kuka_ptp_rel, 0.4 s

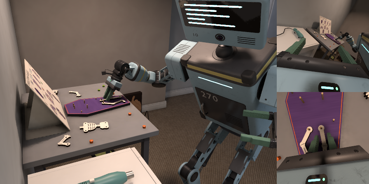R joints 4 49 48 121 -121 87 5, 379 -569 33, 49 -8 -87, -14 -99 1, 28. L joints 37 31 33 136 -71 79 -14, 388 256 242, 43 -90 -7, -88 -44 19, 110. Torso joints 341. Base. Camera 1034 513 598, -59 -71 -39, -77 63 2

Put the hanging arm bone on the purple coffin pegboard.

R: PTP_REL {A1 2.42, A2 3.80, A3 3.82, A4 -1.99, A5 1.61, A6 2.68, A7 2.92}
L: PTP_REL {A1 0.02, A2 0.01, A3 -0.05, A4 0.01, A5 -0.04, A6 -0.02, A7 0.02}
